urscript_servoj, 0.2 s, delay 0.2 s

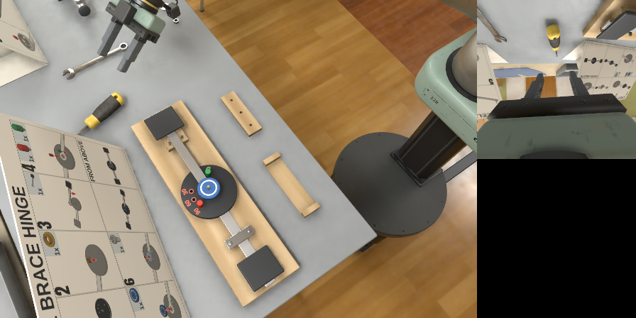R joints 38 63 -16 56 80 58 79, 701 -445 135, 79 21 -57, -25 97 0, 52. Torso joints 517. Camera 790 146 791, -24 -35 -90, -83 56 1
servoj([0.6655, 1.0937, -0.2821, 0.9690, 1.3888, 1.0062, 1.3739])
rq_move(135)
set_torso([0.517])

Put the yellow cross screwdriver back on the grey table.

servoj([0.6664, 1.0908, -0.2833, 0.9682, 1.3852, 1.0106, 1.3780])
